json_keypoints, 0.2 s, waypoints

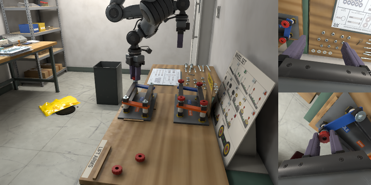R 71 81 899, 0 0 -100, 81 -59 0, 28. L 292 262 1049, 0 0 -100, 0 100 0, 94. Base. Camera 298 -998 1267, -17 91 -38, 98 19 -1
{"right": {"points": [70.7, 80.8, 1019.4, 51.1, 94.8, 899.4, 90.2, 66.3, 899.4]}, "left": {"points": [291.9, 261.8, 1169.3, 291.9, 318.8, 1049.3, 291.9, 204.8, 1049.3]}, "base": [0.0, 0.0, 0.000]}

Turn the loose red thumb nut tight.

{"right": {"points": [70.9, 80.7, 1019.3, 55.4, 91.8, 899.3, 86.3, 68.9, 899.4]}, "left": {"points": [291.9, 261.7, 1169.3, 291.9, 318.7, 1049.3, 291.9, 204.7, 1049.3]}, "base": [0.0, 0.1, 0.000]}
